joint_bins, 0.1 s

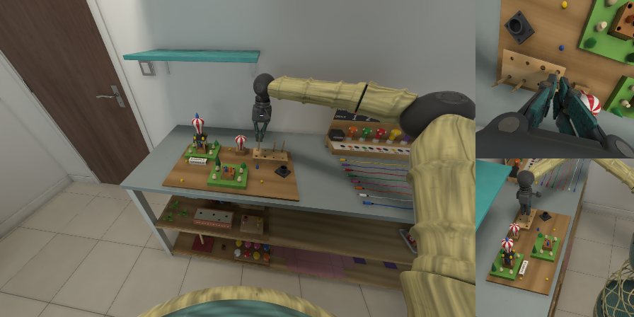R joints 110 31 76 88 107 88 -119, 818 -95 152, 0 0 -100, 13 99 0, 7. Torso joints 514. Camera 136 1 555, 78 1 -62, 1 -100 0

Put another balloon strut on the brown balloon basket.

130 127 129 136 129 127 136 0 128
